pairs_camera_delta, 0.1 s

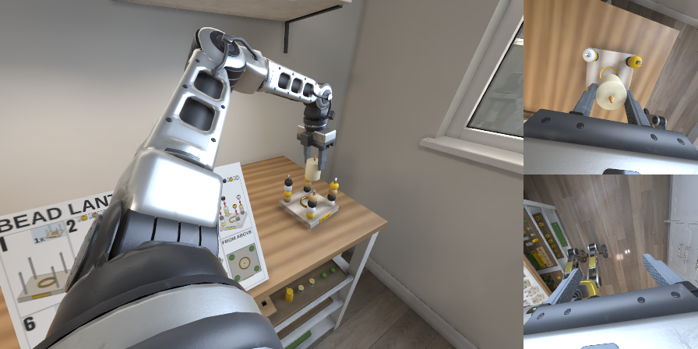R 399 154 -230, 0 87 49, 47 44 -77, 110. L 170 -38 617, 12 82 56, 53 42 -74, 48. Base. Head 62 30. Camera 466, 0 -87 -50

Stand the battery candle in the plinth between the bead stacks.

R: position x=+0 y=+0 z=+0 | L: position x=+0 y=+4 z=+2 grip=-19 | head pan=-0.1 tilt=+0.0
